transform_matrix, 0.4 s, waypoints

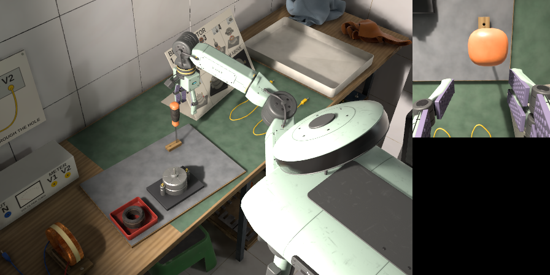R 789 -125 1037, 0 2 -100, 100 -3 -1, 64. Base. Camera -247 676 2148, 54 -47 -70, -65 -76 0
matrix: 0.025 1.000 -0.005 0.789 1.000 -0.025 0.016 -0.125 0.016 -0.005 -1.000 1.037; gripper: 0.064
base: 0.000 0.000 0.000

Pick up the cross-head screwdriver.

matrix: 0.012 1.000 0.002 0.794 1.000 -0.012 -0.002 -0.126 -0.002 0.002 -1.000 1.037
